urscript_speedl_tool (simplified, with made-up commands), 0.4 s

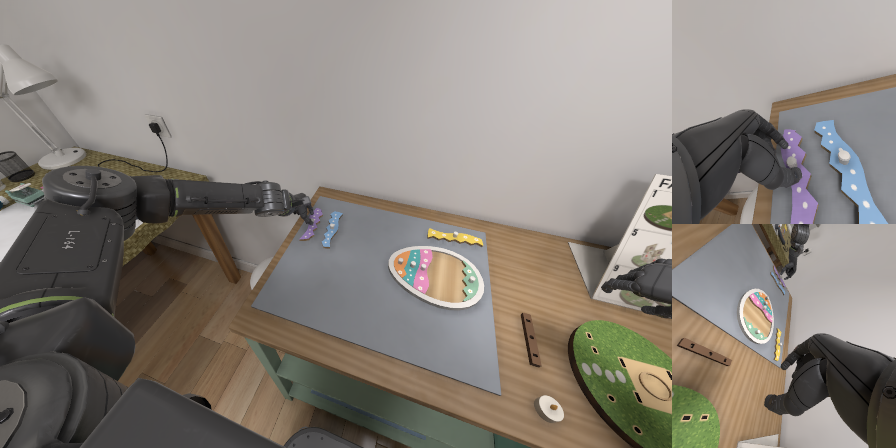R 473 373 202, 27 90 35, -73 -5 68, 25, tips 13 13 104, 13 65 105, 5 37 62, -8 34 55, -18 33 50. L -77 524 556, 41 91 4, 1 4 -100, 18, tips 13 -17 104, 13 -60 106, 5 -37 62, -8 -34 55, -18 -33 50. Base. Camera 562, 0 71 71, 100 0 0

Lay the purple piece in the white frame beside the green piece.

right: speedl(in_tool([0.000, 0.000, 0.000, 0.00, 0.00, 0.00]), a=5)
right: rq_move(177)
right: set_thumb([0.000, 0.000, 0.000])
right: set_index([0.000, 0.000, 0.000])
right: set_middle([0.000, 0.000, 0.000])
right: set_ring([0.000, 0.000, 0.000])
right: set_little([0.000, 0.000, 0.000])
left: speedl(in_tool([-0.008, 0.001, 0.016, 0.00, 0.00, 0.00]), a=5)
left: rq_move(229)
left: set_thumb([0.000, -0.013, 0.000])
left: set_index([0.001, 0.021, 0.000])
left: set_middle([0.000, 0.000, 0.000])
left: set_ring([0.000, 0.000, 0.000])
left: set_little([0.000, 0.000, 0.000])
set_base([0.000, 0.000, 0.000])
